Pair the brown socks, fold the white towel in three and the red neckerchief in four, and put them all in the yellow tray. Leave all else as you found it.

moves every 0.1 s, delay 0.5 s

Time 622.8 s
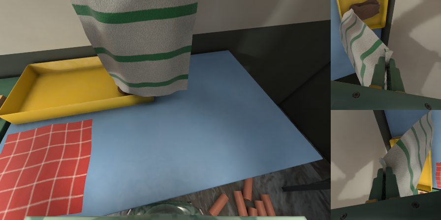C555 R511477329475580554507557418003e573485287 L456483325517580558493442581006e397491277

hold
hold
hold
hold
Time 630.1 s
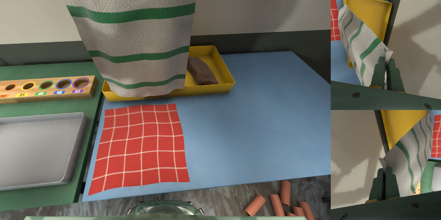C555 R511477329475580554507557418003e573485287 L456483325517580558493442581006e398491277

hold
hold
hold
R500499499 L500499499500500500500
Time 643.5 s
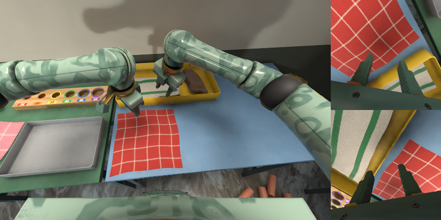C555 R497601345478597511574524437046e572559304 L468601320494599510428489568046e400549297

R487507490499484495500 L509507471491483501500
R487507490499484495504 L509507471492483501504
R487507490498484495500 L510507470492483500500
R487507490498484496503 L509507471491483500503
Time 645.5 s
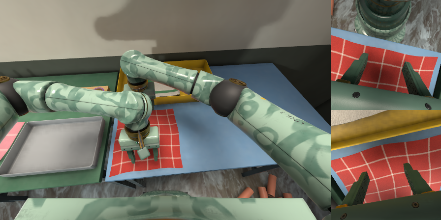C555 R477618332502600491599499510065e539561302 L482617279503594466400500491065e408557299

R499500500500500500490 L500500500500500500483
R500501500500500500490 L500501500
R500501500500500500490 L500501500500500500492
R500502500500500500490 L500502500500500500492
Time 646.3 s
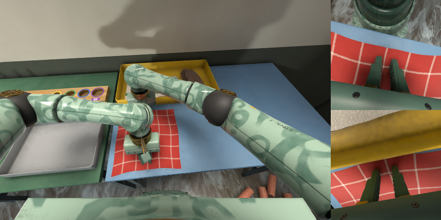C555 R477628333501600491599500510013e535566298 L482628280503594466400500491006e408565296

R501499500 L500499499
R501500500500500500490
hold
hold
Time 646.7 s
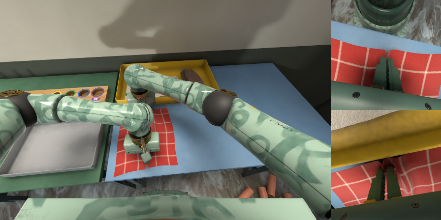C555 R477628333501600491599500510006e536566298 L482628280503594466400500491002e408565296

hold
hold
R496480497500500503500 L495479497500500503500e499487504
R491460494500500506500 L490460494499500506500
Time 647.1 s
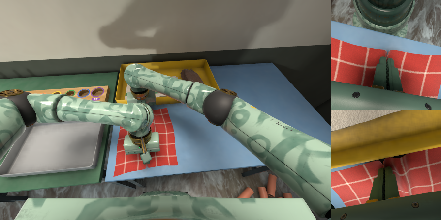C555 R477628333501600491599500510001e536566298 L482628280503594466400500491002e408565296

R489449492500500507500 L489451492499500507500
R489449492499500507500 L489451491499500508500
R489449493499500507500 L488450492499500508500
R492452493499500508500 L491454493498500509500
R504471495498500510500 L503473495498500511500e526471512
R518493498498500513500 L518495498498500514500e546487516
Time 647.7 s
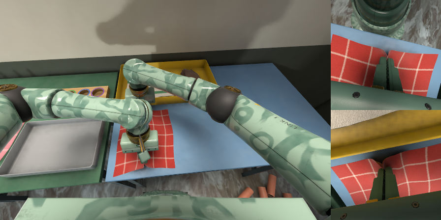C555 R475620332497600491599504510001e539564300 L480620279500594466401496491002e408559298

R527513501498500514500 L528513501498500514500
R530523503498500512500 L531522502498500512500
R530528502498500510500 L531528502499500509500
R531529502499500509500 L531530502500500508500
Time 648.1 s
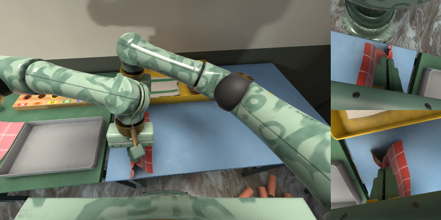C555 R471600329487599490598514510001e542557304 L475600276490593465402486490002e409540303

R532528503500500507500 L532529502500500506500e544522497
R532527503499500506500 L532527502500500505500e540523494
R530524503499500505500 L530525502500500504500
R530523503500500504500 L530524502500500503500
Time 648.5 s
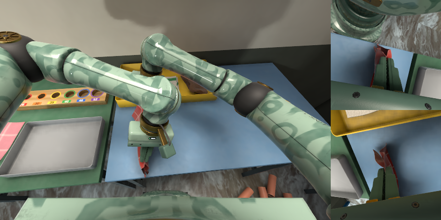C555 R478601329471595488595530510001e558566302 L483601276474589463406468491002e430538308

R530523502500500504500 L531524502500500503500
R528522502500501504512 L529523502500500503512
R519513502 L520514501500500502500
R508503501500500501517 L508504501500500500514
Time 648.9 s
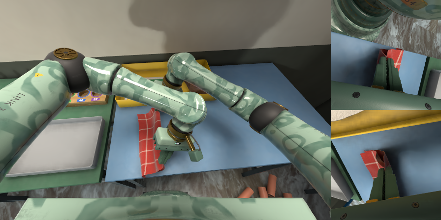C555 R493614330459590487590542510002e572577295 L498615277463585462410457492002e449546307

L502499500
R501499500 L502500500
hold
hold
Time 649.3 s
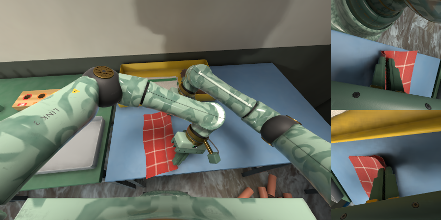C555 R505624332454588487587548509010e582583288 L510624278458582461413451492014e466553302

R499499499
hold
hold
hold
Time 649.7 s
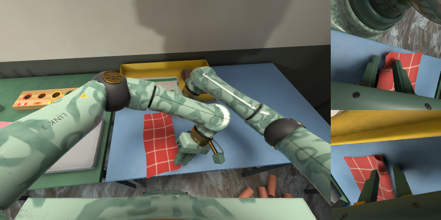C555 R508625332453587486587549509027e584583287 L513625279458582461413451492028e469554301

R507481500500501499500 L503481503501501499500
R513465501499503498500 L505465507502504498500
R512467502499507495500 L500467509503508494500e490478508
R506481501498511492500 L492481509505512491500e480490509
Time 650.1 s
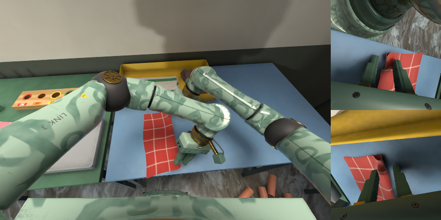C555 R508625332453587486587548509027e584583287 L513625279458582461413451492028e468554301

R501489501497513491500 L484489512506515489500
R501492501497513490500 L482491513506515488500
R502492501497513490500 L482492513505515488500
R501492501497513491500 L482492513506515489500
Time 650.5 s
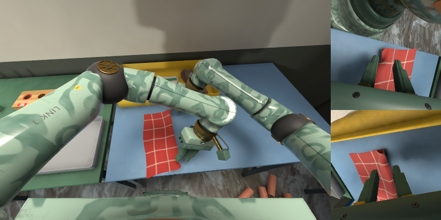C555 R511616332454588488588547506027e587580289 L514616280459584465411454494028e468548302

R501492501497513491500 L481492513506515489500
R501493500497513491500 L481492513506515489500
R501492500497513491500 L481493513506515489500
R501492501497513490500 L482492513506515489500e460511497
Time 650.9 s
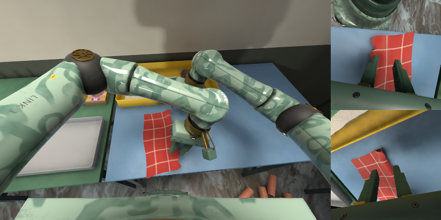C555 R512612333463592491593536490027e588574293 L509612285466591478406467508028e458545306

R501492501497513490500 L482492513506515489500
R501493501497513491500 L482494514506515489500
R500495500497513491500 L484495515506515489500
R499497500498513491504 L486497516506515489504
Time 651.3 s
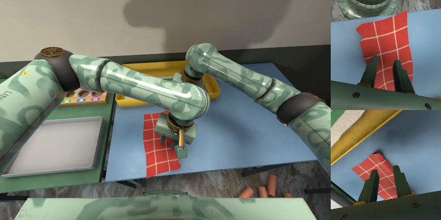C555 R513608333475597493592522468027e586567297 L500608291480598493406482529028e442545308

R497499500498515494500 L486499518504516492500
R495500499498518498505 L487501519503518495509
R495503499499519501500 L490503522502519497500
R494506499499519502505 L492505523502520498505e487517489
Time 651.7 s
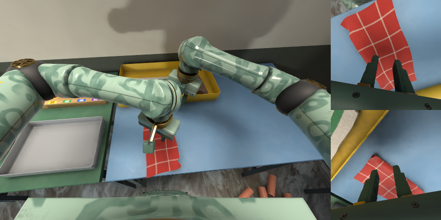C555 R513606334487599492586508450027e582561301 L493606297496600504413494549028e425551306

R492507499499519502500 L493507524502520498500
R491507499499520502505 L494508525502520498504
R491507498499520502500 L494508525502519498500
R492508498499520502505 L494509525502519499505
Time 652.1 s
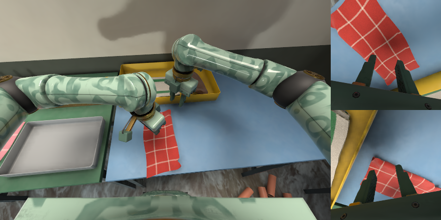C555 R512605334492599492573500431036e579556304 L487606305508599508427500569037e411557300

R491508499499519502500 L494509526502520499500
R491508499499519502505e497509497 L494508525502520498505
R491508498499519502500 L494508524502520498500
R492508498499518502500 L494508523502518498500
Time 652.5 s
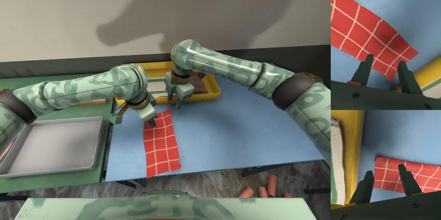C555 R508608333487599493550501414046e579557303 L485608315514599507450501587046e407563296

R495505499499512501500 L497505515501512499500
hold
hold
hold
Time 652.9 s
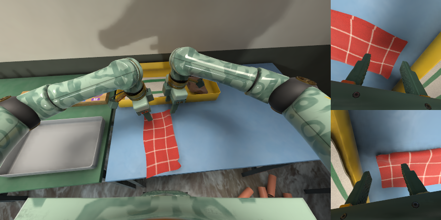C555 R505612333483598496524500403056e578560303 L482612326517598504476500597056e406567294

R496518499499500498500 L501518495498500502500
R493536499497500496500 L503537491496500503500e510521493
R495537499 L502539492
R498526499499500499485 L501527496499500501486
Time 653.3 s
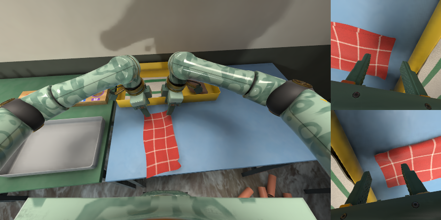C555 R503614333481598497510499400056e577562302 L481614331519598502491500600056e407569293

R500514495 L501513495
R501505493499499500483 L501504493499500500480
R501502491 L500504491
R501502491498500500490 L500504491498500500490
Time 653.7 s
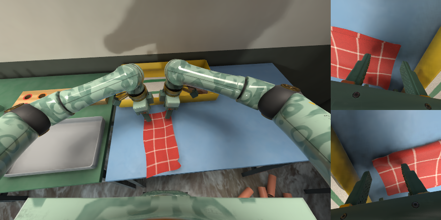C555 R501621333484599495510497401056e574565302 L481622329517599499491503600056e409573292

R501503491498500500490 L500504491498500500490
R502502493498500499491 L500504491497500500491
R502503493497500499491 L500504492497500500491
R501503494497500499494 L500504492497500500494
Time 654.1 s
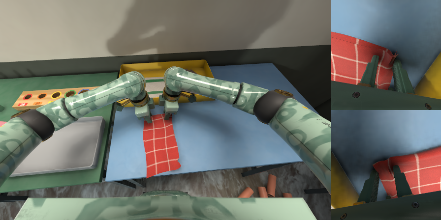C555 R501628332485599494510495401027e572569301 L482628327516599498491504599028e410577290

R501502495498500500495
R501502497 L499503497
R502504499 L499502498499500500495
R502503500
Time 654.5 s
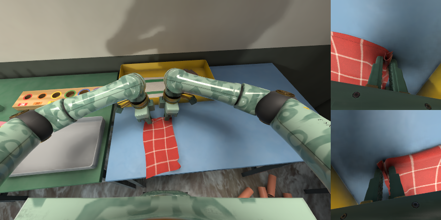C555 R501628329485599492510493401010e573569300 L482628324517599496491506599008e410577290

L499501499
R501503500500500499490
hold
R502503500
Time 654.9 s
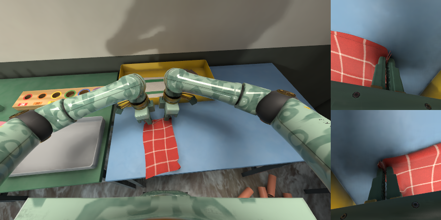C555 R501627327484598490510491401004e574569300 L482628323517598494491507599003e409577290

hold
hold
hold
R502483496503500500500 L499481497503500500500
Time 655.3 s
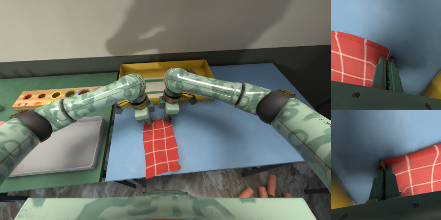C555 R501627327484598490511491401002e574569300 L482628323517598494491508599003e409577290

R503463491507500502500 L499461494506500499500
R503449489509500503500 L499448492508500499500
R503448489508500503500 L499448492509500499500
R502448493508500502500 L499448495509500499500
R501448496508500502500 L498448499509500499500e493471509
R500445500509500501500 L496445503509500500500e495468510
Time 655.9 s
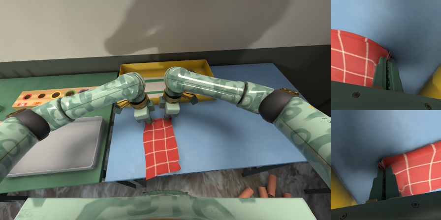C555 R501623326484598492511494401002e575568300 L482623322518598497491505599003e409576289

R499443505510501501500 L495444507510501501500
R497442511511501501500 L494443511510501502500
R496442515511501500500 L493442515511500502500
R495442516511501500500e492463504 L492442517511500502500
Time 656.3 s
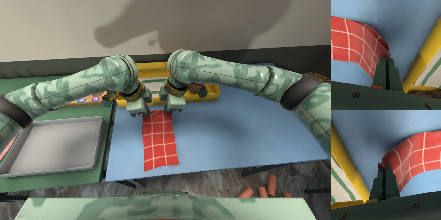C555 R502602322479598505510507401002e582557302 L482602320520598510490492599003e403565293

R495444519512501500500e491467502 L492444519512500502500
R495453528512500500500 L492454528512500501500
R495465539513500501500 L493466539512500501500e505492503
R495482546512501501500 L493483547511500501500e508508504
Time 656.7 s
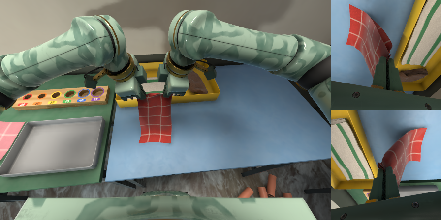C555 R500579325476595519509521403002e583542305 L481579323520595523492478597003e402551297

R497495549511501501500 L494495549511500502500e509517504
R497501549510500500500 L494502549510499501500e511521504
R497505547510500500500 L495505548510499501500
R497510544509501500500 L495511544509499501500
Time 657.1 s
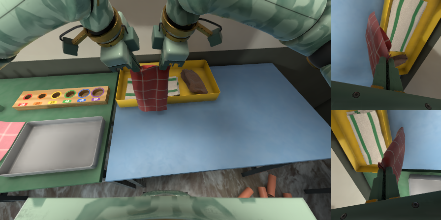C555 R497558335476591533509536407002e579529307 L478558333519591538492463592003e401537299

R498517538508501501500 L495518538508500501500
R499524527506500501500 L496525527506500501500
R500529517505500500500 L497530518505500501500
R500532515504500500500 L498532515504499500500
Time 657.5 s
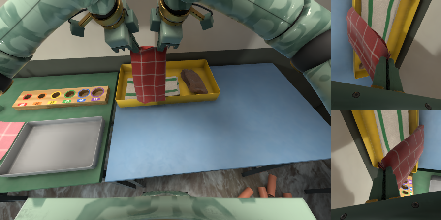C555 R495556354475585546508549413002e574532308 L476556353517585550493451587003e405542301

R500532519503500500500 L498532518504499500500
R499531528504500500500 L497532527504500500500
R498529536505501500500 L496530536504500501500
R497529540505500500500 L495529541505500501500
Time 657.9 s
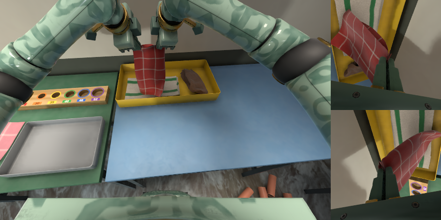C555 R494564368474581553507556418002e570540308 L475565366517581557494443582003e409551301

R497528541506500501500 L496529541506500501500
R498527540506500501500 L496529540506499500500
R498527539505501500500 L496528538505499500500
R498524532504501500500 L496526531504500501500
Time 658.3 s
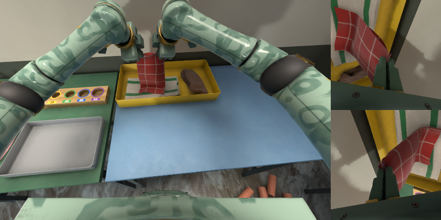C555 R494578378474578557507560420002e568549307 L474578376517578561494439579003e411559299

R498521524503500500500 L497524523
R500519514 L498521513
R501516496498501500500 L500517495498500500500
R502514479495501499500 L501515479495500499500
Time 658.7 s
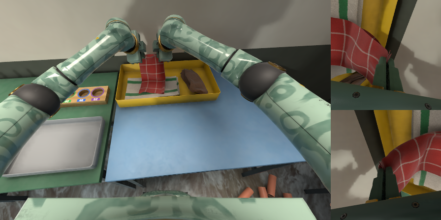C555 R492590394473574561507565424002e557553307 L473590393516574566494434575003e418563300

R504513470493500499500 L502513470493500499500
R505515463491500499500e533515500 L503515464490500500500
R505518459489500499500e530513499 L503518460489500500500
R504519459489500499500 L503519460489500499500
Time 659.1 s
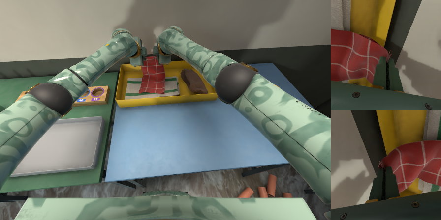C555 R492599403473573563507567426002e541552304 L472600401516572567494433574003e426564302

R504519463490500499500 L502520462490500499500
R504519466490500499500 L502520465491500500500
R504520467491500499500 L502520467491500500500
R504520467491500499500 L502520467491500500500
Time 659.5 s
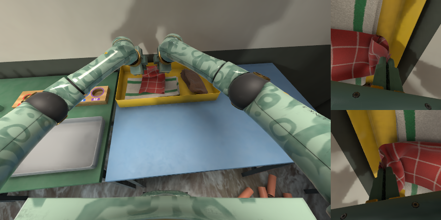C555 R493606390475579555507558419002e552559305 L473606388516579559494442581003e421569298

R504518470492500499500 L501519470492500500500
R502511481 L500511482
L500504493498500500500
hold
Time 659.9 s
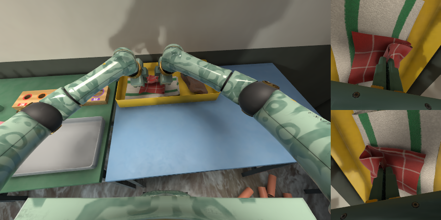C555 R494614375475586544508547412002e561564303 L475614373517586548493453588003e416574294

hold
hold
R497496505 L495496505
R494494510 L492494510
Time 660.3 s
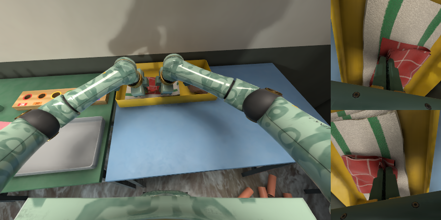C555 R495620366476590537508539408002e565568301 L475620364518590541493460591003e413577291

R492498512 L490498513
R493503511 L492504511
R497503507 L495504506
hold
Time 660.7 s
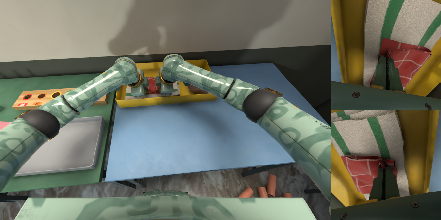C555 R495620366476590536508539408002e565568301 L475621364518590540493461592003e413577291

hold
hold
R500482508503500500500 L498482508503499501500
R500465517507500500500 L497465517507499501500
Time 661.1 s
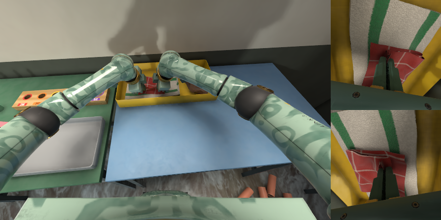C555 R492620370476590536508539408002e559567302 L472620369518590540493461592003e413576292

R499458526510500501500 L496459526510500501500
R499464533512501501500 L496465532511500501500
R498474541513501501500 L495474540513500501500
R498483545513500500500 L495483544513499502500
R497493544513500500500 L495494544513499502500
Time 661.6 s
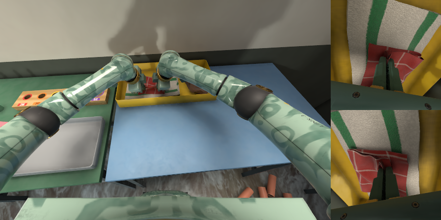C555 R491618372476589537508540409002e558566302 L472618370518589541493459591003e413575292

R498501540512501501500 L496502539512500501500
R499508524 L497509524
R501511505502500499500 L498512505502500500500
R503512484496500499500 L500513482495499500500
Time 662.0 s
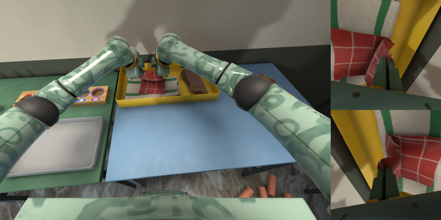C555 R490604385474582550507554416002e554559305 L471604383517582554493446584003e416570297

R505513468491501499500 L502513466490499500500
R506514460488501499500e534515502 L503514461488500500500
R506516461488500498500e527511500 L502515463488500499500
R504517465489500498500 L501517467489500499500
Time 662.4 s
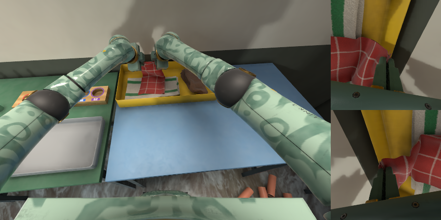C555 R489604399473574561506565424002e540555303 L469604398516574565494435575003e422568299

R504519468489500499500 L501518470490500500500
R505518469490500499500 L501519472490500500500
R505518470491500499500 L502518472491500500500
R504512480494500498500 L500513480493500500500
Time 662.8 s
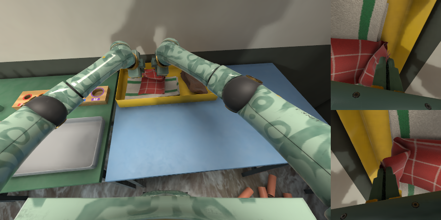C555 R490609389474580554506557418002e550560304 L470610388517580557493443582003e419572296

R502506490496500499500 L499506491
hold
hold
R502499494 L499500498
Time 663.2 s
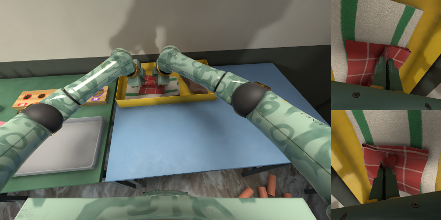C555 R491617376475588541507544411002e556565303 L471617375518587545493455589003e415575293

R503499490500500499510 L499500496500499501510
R503499491499500499500 L499500496499499501500
R503499496498500499522 L498499498498500500519
R499498498498500500500 L500498499
